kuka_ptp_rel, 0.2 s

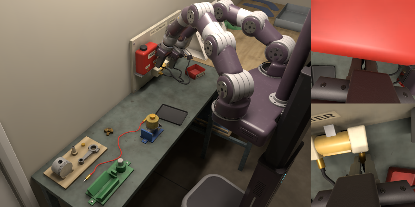R joints -4 61 11 69 5 24 -11, 609 -148 82, 25 5 -97, 19 -98 -1, 13. L joints -24 54 4 78 -20 31 49, 581 0 167, 32 6 -95, 17 -99 0, 13. Torso joints 820. Base. Camera -262 957 959, 51 -57 -64, -73 -68 3

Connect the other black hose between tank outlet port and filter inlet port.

R: PTP_REL {A1 -0.22, A2 1.98, A3 -1.17, A4 -2.64, A5 -0.54, A6 1.88, A7 0.75}
R: GRIP(0.4)
L: PTP_REL {A1 0.55, A2 1.64, A3 -0.84, A4 -2.28, A5 1.25, A6 1.27, A7 -1.85}
L: GRIP(0.4)
